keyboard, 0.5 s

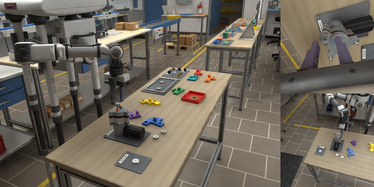R -121 457 1046, -1 100 -1, 88 0 -48, 33. Base. Camera 628, -1 39 92, 100 4 0

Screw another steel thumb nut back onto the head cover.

> d72 s40 i1 q38
